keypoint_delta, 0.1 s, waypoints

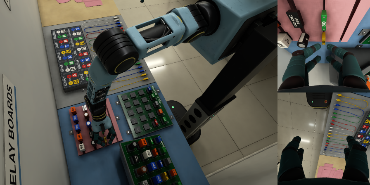R 112 502 894, 0 100 0, -83 0 -55, 112, tips 19 -66 131, 19 66 131, -19 66 131, -19 -66 131. L -73 819 234, 18 86 -47, 93 0 36, 14, tips 18 15 131, 19 -15 131, -19 -15 131, -19 15 131. Base. Camera 1684, 8 85 52, 100 -10 0

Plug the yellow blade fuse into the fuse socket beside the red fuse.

R501500500499501500499500500 L500520500503501501495501498t500500500i500500500m500500500r500499500 B500500500
